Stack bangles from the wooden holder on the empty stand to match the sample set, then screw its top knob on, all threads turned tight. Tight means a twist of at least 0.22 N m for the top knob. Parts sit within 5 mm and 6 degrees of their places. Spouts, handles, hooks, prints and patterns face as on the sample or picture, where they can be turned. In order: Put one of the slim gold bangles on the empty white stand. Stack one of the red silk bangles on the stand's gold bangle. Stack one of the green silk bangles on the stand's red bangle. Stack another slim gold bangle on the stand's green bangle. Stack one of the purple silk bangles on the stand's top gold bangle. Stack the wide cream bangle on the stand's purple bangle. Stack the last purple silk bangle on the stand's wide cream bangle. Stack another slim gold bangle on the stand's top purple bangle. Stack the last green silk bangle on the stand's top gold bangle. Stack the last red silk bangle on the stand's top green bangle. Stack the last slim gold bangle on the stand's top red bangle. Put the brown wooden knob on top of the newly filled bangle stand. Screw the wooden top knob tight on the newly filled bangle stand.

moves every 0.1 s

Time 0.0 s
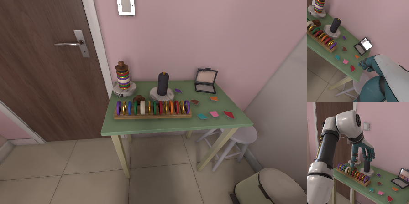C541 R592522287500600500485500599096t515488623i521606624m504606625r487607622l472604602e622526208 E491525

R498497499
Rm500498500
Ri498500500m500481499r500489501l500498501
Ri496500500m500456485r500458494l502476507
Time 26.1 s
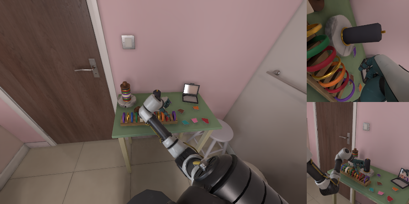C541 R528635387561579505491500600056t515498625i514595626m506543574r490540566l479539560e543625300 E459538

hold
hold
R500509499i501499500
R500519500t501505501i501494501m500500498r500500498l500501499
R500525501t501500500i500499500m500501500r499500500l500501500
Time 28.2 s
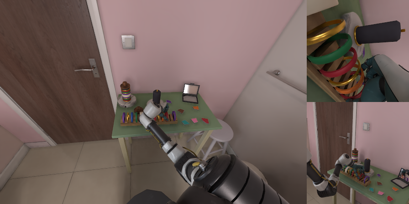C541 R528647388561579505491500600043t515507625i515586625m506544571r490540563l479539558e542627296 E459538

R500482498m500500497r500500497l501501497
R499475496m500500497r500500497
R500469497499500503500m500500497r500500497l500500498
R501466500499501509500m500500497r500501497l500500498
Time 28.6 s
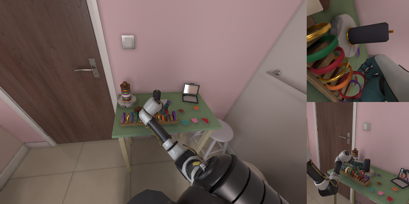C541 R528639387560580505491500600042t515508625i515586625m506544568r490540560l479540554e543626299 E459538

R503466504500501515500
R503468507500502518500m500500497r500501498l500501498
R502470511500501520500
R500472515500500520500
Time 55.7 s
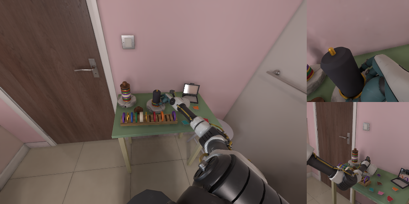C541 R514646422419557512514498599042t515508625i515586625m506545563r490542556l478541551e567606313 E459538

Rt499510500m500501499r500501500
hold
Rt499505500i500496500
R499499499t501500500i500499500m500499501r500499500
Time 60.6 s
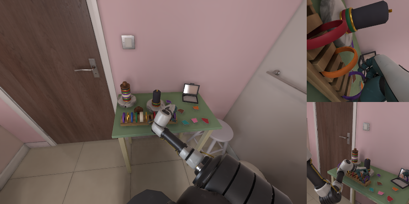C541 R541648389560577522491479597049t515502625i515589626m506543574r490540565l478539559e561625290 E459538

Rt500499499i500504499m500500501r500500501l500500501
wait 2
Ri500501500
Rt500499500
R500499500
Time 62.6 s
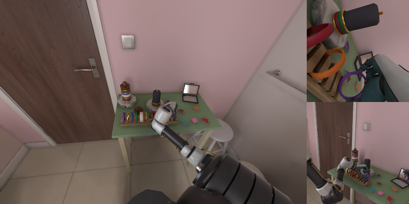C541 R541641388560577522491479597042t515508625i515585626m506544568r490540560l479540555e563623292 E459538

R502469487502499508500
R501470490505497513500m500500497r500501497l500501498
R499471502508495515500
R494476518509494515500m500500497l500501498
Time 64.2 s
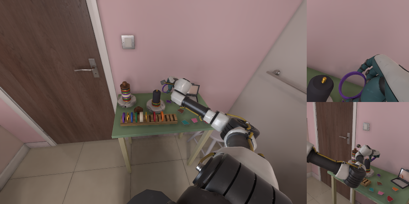C541 R529611422477588541506459591042t515508625i515585626m506545562r490542556l478542551e584590313 E459538

R485477501493500518500
R484484500491501517500
R484489500490500517500
R485495500490499517500
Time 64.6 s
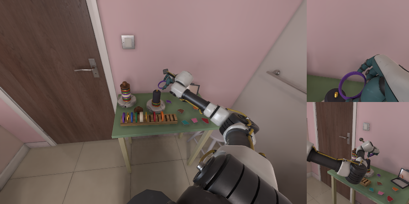C541 R522606422458585531514472595042t515508625i515585626m506545562r490542556l478542551e583586316 E459538

R486500501490499516500
R487505501491498516500
R488509500491497517500
R490513499492497517500
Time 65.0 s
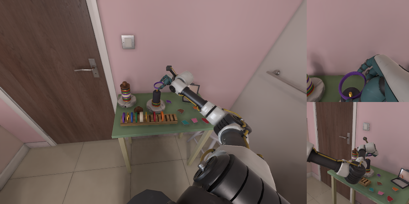C541 R516609423435574517515491598042t515508625i515585626m506545562r490542556l478542551e579589317 E459538

R493516498493497516500
R496516497496498514500
R499512497498499510500
R500507498499499506500
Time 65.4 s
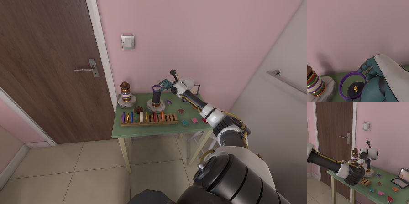C541 R514615422423562511514499599042t515508625i515585626m506545562r490542556l478542551e578591316 E459538

hold
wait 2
R500498498
R500499498
R502506498500501500500
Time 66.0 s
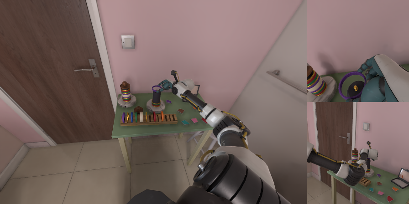C541 R514615422422562511513500599042t515508625i515585626m506545562r490542556l478542551e578591316 E459538

R503513498
R502517497
R500517498
R500521498
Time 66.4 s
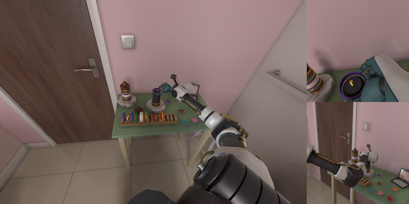C541 R514622422422561511514500599042t515508625i515585626m506545562r490542556l478542551e577595315 E459538

R500526498
R500534498
R499538499
R499533499
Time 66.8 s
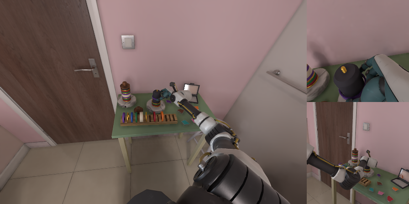C541 R515636422422561511514500599042t515508625i515585626m506545562r490542556l478542551e571602314 E459538

R499524498
R500511498
hold
hold
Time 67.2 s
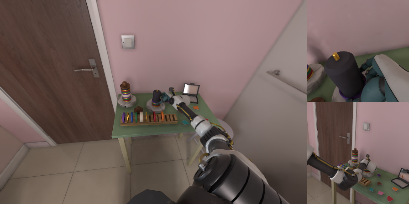C541 R514643422422561511514500599042t515508625i515585626m506545562r490542556l478542551e568605313 E459538

hold
hold
hold
R500497498
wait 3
R499499498t501508500i501492500r500501500
Rt500501500i500499500r500500499
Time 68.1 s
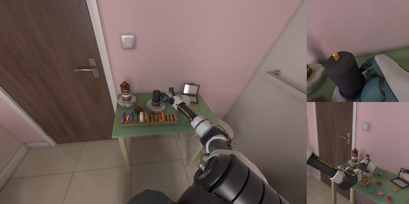C541 R515643422422561511514500599043t515507625i515585626m506545562r490542556l478542551e568605313 E459538

R500499498t500498500i500502500r500499500
R500498498t500496500i500504500r500499500
R500497498t500492500i500509500m500499503r500499502l500499501
R500494498m500499506r500499504l501497503
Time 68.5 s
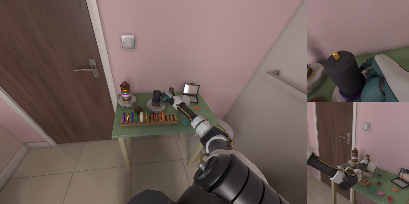C541 R515643422422561511514500599053t515501625i515593626m506544564r490541557l478541552e568605313 E459538

R502487498m500500507r500499507l501498505
R504479498500500499500t500499500m500500506l500499503
R505468497500500494500m500500505l500500502
R506461497500499487500m500499504r500500502l500500502
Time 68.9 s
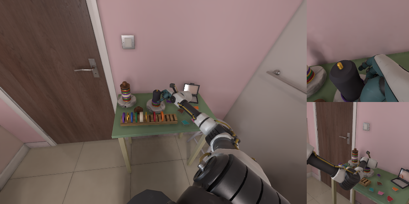C541 R516634421425566511514499599056t515498625i515595626m506544572r490540563l478539556e573601313 E459538

R506457497500498483500r500500502
R506457497500497481500r500500502
R504458496499497480500m500500501l501500502
R500460492499498480500
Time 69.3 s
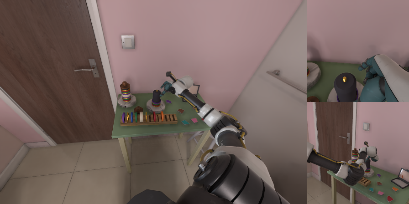C541 R519618420445583508510497599056t515498625i515595626m506543574r490540566l479539558e576592317 E459538

R491469483499498480500
R482479475500497480500l500500501
R475491470500497480500
R472499469499498480500
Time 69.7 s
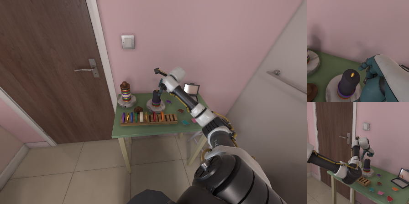C541 R513612411471595507505495600056t515498625i515595626m506543574r490540566l479539559e570596319 E459538

R471503469499498479500
R471504470499498479500
R471504470499498480500
R470504469499497480500
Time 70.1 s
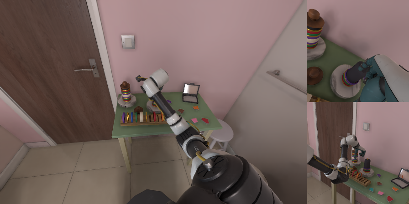C541 R503614399498600506502494600056t515498625i515595626m506543574r490540566l479539559e544611317 E459538

R471505468499497480500
R470507468498498479500
R471510470498498479500
R471514473499497479500
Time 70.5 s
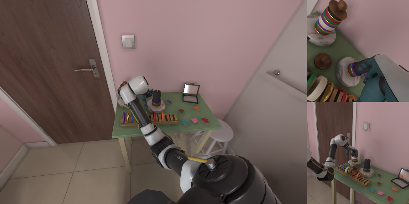C541 R493617387527596504497496600056t515498625i515595626m506543574r490540566l479539559e516619308 E459538

R474521478499497479500
R478527483499498480500
R483532491499498481500
R489532498500498482500
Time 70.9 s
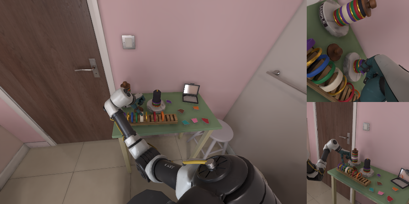C541 R486627382549587504494499600056t515498625i515595626m506543574r490540566l479539559e502621297 E459538

R495525502500498486500
R498517502500499491500
R500507501500499496500
hold
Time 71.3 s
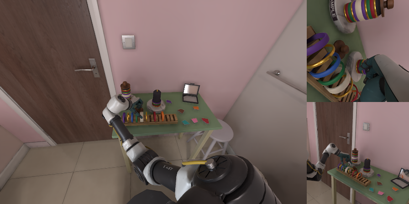C541 R485635383562579505491500600056t515498625i515595626m506543574r490540566l479539559e499621294 E459538

R500499499
hold
hold
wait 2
R501498499
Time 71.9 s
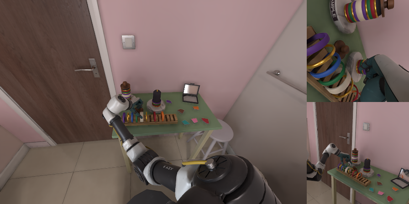C541 R485635383561579505491500600056t515498625i515595626m506543574r490540566l479539559e500621294 E459538

hold
hold
R500498499
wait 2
R499508500t500502500i500498500
R499518501t500508501i500493501m500500498r500501499l500500499
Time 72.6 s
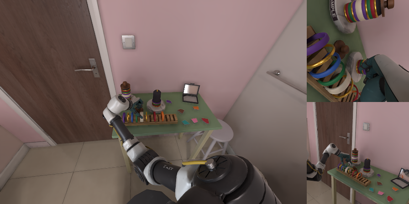C541 R485636383561579505491500600055t515499625i515595626m506543574r490540566l479539559e500622295 E459538

R500525501t500502500i500498500m500501500r500501500l501500500
R500523501501500500500t500507501i500493501m500500498r500500499l500500499
R500517501t500500499i500499500m500500501r500500501l500500501
R500510500t500507500i500494500m500500499r500500499l500500499
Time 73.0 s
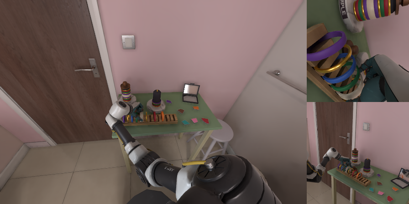C541 R485646384561579505491500600046t515505625i515588626m506544573r490540565l479539559e501623293 E459538

R500504499t500496499i500505499m500500501r500500501l500500501
Ri500505499m500500501
Rt500494499i500505499
Rt500497500
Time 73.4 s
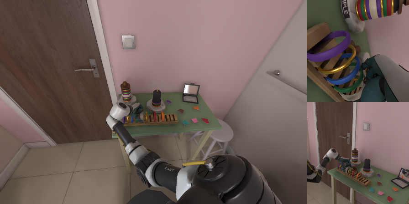C541 R485648385561579506491500600051t515502624i515592625m506543574r490540566l478539560e502623293 E459538

R500498499t500499500
Rt500506500i500494500
Rt500511500
Rt500506500i500494500
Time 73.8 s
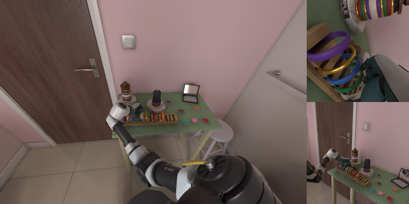C541 R485648384561579506491500600044t515507624i515588625m506544574r490540566l478539560e502623293 E459538

Rt500505500i500498500
Rt501505500i501493500l501500499
Rt501511500i501487500m500500497r500500497l501500497
Rt501517499i501482499
Rm500500497r500500497l501500497
R500496499t501518499i502483499m500500497r500500497l501500497
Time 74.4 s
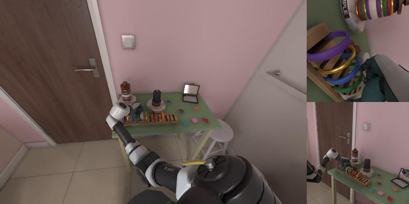C541 R485647385561579506491500600042t515508624i515586625m506544571r490540563l479539557e502623293 E459538

R500490499i502483499m500500497r500500497
R500482498m500500497r500500497l500500498
R500474496m500500497r500500497l500500498
R500469497500501503500
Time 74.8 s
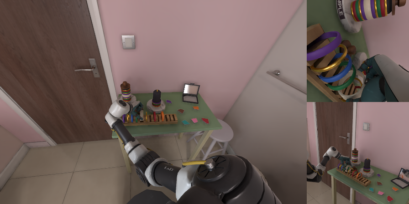C541 R485642384561579506491500600041t515508624i515586625m506544567r490540559l479539554e501622294 E459538

R502467500499501509500m500500497r500501498l500501498
R506467504499500514500
R509470507499500518500
R511473510499501520500m500501498r499501499l500501499
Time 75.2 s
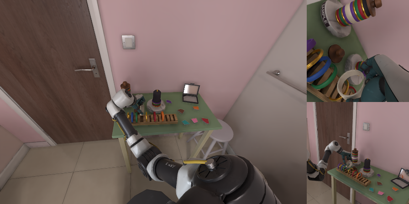C541 R487630386546589504492499600041t515508624i515586625m506544564r491541558l479540552e504621299 E459538

R513475513499501520500
R515478515499501520500
R517481517499500520500r500501499l500501499
R518483518499500520500
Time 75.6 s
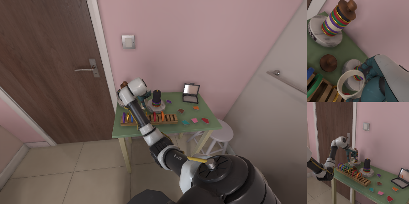C541 R491622392519598502493499600042t515508624i515586625m506545563r490542557l478541551e517618309 E459538

R518485519499500520500
R518486519499501520500
R518487519499501520500
R518487519499500520500
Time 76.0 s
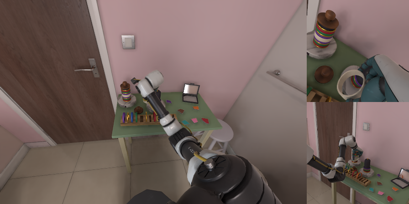C541 R498617400492600501494499600042t515508624i515586625m506545563r490542556l478542550e539612317 E459538

R518487519499500521500
R518487519499500521500
R518488519499501521500
R518489519499501520500
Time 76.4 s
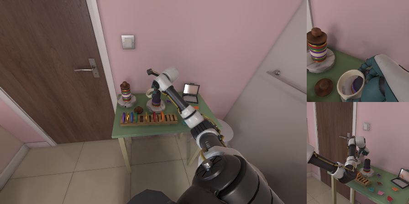C541 R503613407467595499495499600042t515508624i515586625m506545563r490542556l478542550e561601321 E459538

R517489520499500520500
R518491520499500521500
R519493521499501521500
R518500519500501520500
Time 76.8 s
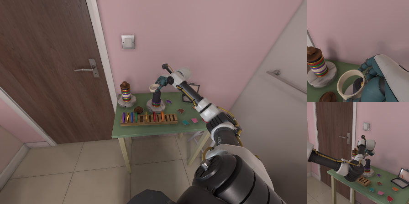C541 R510609417439579497496500600042t515508624i515586625m506545563r490542556l478542550e573590321 E459538

R515508515500501519500
R510513510499501516500t503517499r500501500
R505511504500501511500
R501507500500500506500
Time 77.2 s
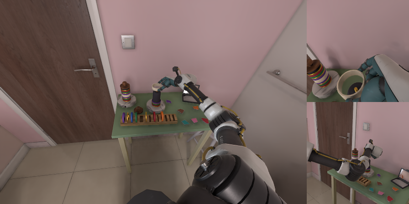C541 R514613422423563498497500600042t516508625i515586625m506545563r490543556l478542550e575589320 E459538

hold
R499499498500500501500
Rt500517498i501483499
hold
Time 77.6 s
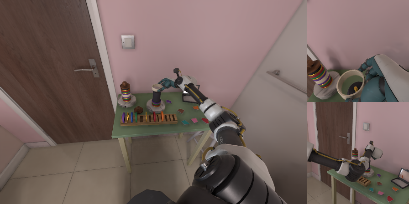C541 R514614422421561497497500600042t516508625i515586625m506545563r490543556l478542550e575589320 E459538

hold
hold
R500498497
R499497497
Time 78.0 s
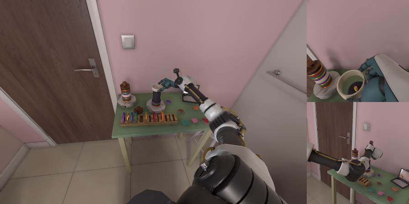C541 R514614422421562497497500600042t516508624i515586625m506545563r490543556l478542550e575589320 E459538

R499497497
hold
R500498498
hold
R500499498
R502505499
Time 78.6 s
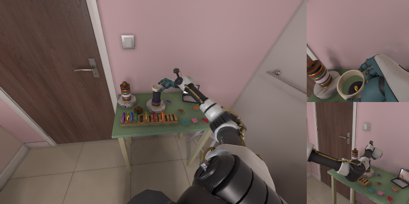C541 R514614422421562497497500600042t515508624i515586625m506545563r490543556l478542550e575589320 E459538

R503512499
R502516499
R501516499
R500518499
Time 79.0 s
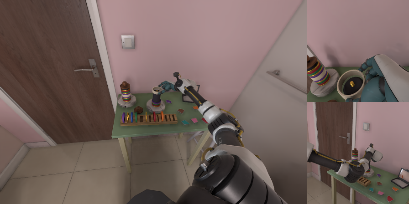C541 R515620422421562497497500600042t515508624i515586625m506545563r490543556l478542550e574592320 E459538

R500521499
R500529498
R500534498
R500531498
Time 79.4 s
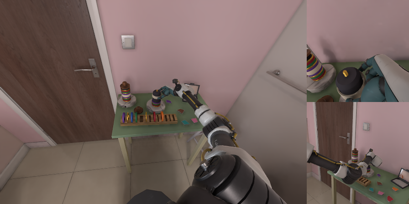C541 R515633422421561497497500600042t515508624i515586625m506545563r490543556l478542550e569597319 E459538

R499521498
R500510498
hold
hold
